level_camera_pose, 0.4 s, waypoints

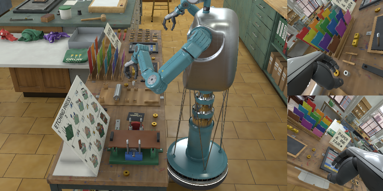R 192 739 2123, 0 100 0, -96 0 29, 27, tips 14 26 124, 21 68 125, 4 68 125. L -71 888 1643, 10 99 -7, 84 -13 -53, 30, tips 15 -24 124, 24 -69 125, 6 -69 125. Base. Camera 949, 0 53 85, 100 0 0
R548685781500600500404500529027t500500500i500500500m500500500 L482722661510599493584487447030t500500500i500500500m500500500 B500500500

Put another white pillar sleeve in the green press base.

R548685781500600500405500530027 L484727663510599493584487447030
